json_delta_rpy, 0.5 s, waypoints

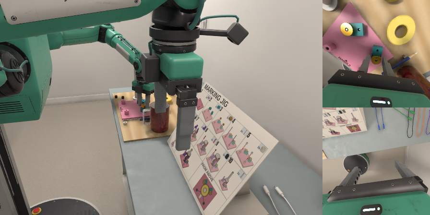R 425 -549 384, 0 0 -100, 0 -100 0, 110. L 532 178 63, 0 0 -100, 63 -77 0, 37. Base. Camera 313 -871 579, 26 86 -44, 96 -28 2

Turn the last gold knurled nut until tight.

{"right": {"position": {"x": -0.1, "y": 0.2, "z": -0.1}, "rotation": {"roll": -0.1, "pitch": -0.1, "yaw": 0.0}}, "left": {"position": {"x": 0.1, "y": 0.1, "z": -0.2}, "rotation": {"roll": 0.0, "pitch": 0.2, "yaw": 48.6}, "grip": 0.19}, "base": {"forward": 0.0, "left": 0.1, "turn_left": 0.0}}
